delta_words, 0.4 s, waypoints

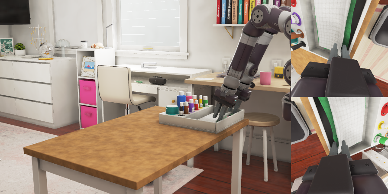R 424 407 1730, -27 94 20, -75 -34 57, 16. L 326 406 1600, -28 94 21, 75 35 -56, 16. Base. Camera 465, 0 19 98, 100 2 0

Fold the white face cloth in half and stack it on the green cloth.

R right 16 up 41 near 13 tipnear 1 tipright 2 L right 18 up 41 near 13 tipnear 1 tipright 2 B500500500
